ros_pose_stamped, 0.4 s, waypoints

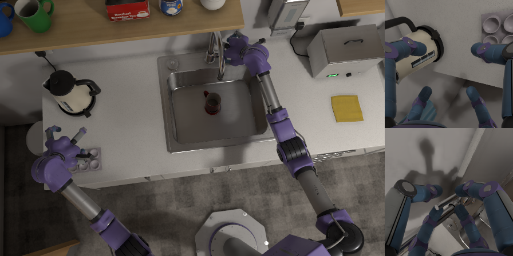R 921 -455 1047, 66 -5 -75, -47 75 -47, 38, tips 0 -29 179, 29 0 179, 0 28 179, -28 0 179. L 899 360 1114, 50 -22 -84, -86 -20 -46, 107, tips 0 63 178, 64 0 179, 0 -64 178, -64 0 179. Camera 420 97 2381, 19 -14 -97, -56 -83 1
right_pose: {position: {x: 0.9206, y: -0.4546, z: 1.0474}, orientation: {x: -0.324, y: 0.876, z: -0.147, w: 0.324}}
right_gripper: {position: 0.0377}
right_thumb: {thumb_x: 0.0000, thumb_y: -0.0288, thumb_z: 0.1787}
right_index: {index_x: 0.0285, index_y: 0.0001, index_z: 0.1791}
right_middle: {middle_x: 0.0002, middle_y: 0.0285, middle_z: 0.1790}
right_ring: {ring_x: -0.0284, ring_y: -0.0002, ring_z: 0.1787}
left_pose: {position: {x: 0.8990, y: 0.3600, z: 1.1142}, orientation: {x: -0.725, y: 0.627, z: -0.273, w: 0.082}}
left_gripper: {position: 0.1072}
left_thumb: {thumb_x: 0.0000, thumb_y: 0.0633, thumb_z: 0.1784}
left_index: {index_x: 0.0636, index_y: 0.0003, index_z: 0.1785}
left_middle: {middle_x: -0.0002, middle_y: -0.0636, middle_z: 0.1785}
left_ring: {ring_x: -0.0638, ring_y: 0.0004, ring_z: 0.1787}

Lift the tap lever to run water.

right_pose: {position: {x: 0.9233, y: -0.4546, z: 1.0444}, orientation: {x: -0.323, y: 0.876, z: -0.149, w: 0.326}}
right_gripper: {position: 0.0295}
right_thumb: {thumb_x: 0.0000, thumb_y: -0.0228, thumb_z: 0.1787}
right_index: {index_x: 0.0225, index_y: 0.0000, index_z: 0.1791}
right_middle: {middle_x: 0.0002, middle_y: 0.0225, middle_z: 0.1790}
right_ring: {ring_x: -0.0224, ring_y: -0.0002, ring_z: 0.1787}
left_pose: {position: {x: 0.8989, y: 0.3600, z: 1.1143}, orientation: {x: -0.725, y: 0.627, z: -0.273, w: 0.081}}
left_gripper: {position: 0.1074}
left_index: {index_x: 0.0632, index_y: 0.0009, index_z: 0.1786}
left_middle: {middle_x: -0.0005, middle_y: -0.0641, middle_z: 0.1792}
left_ring: {ring_x: -0.0641, ring_y: 0.0006, ring_z: 0.1787}
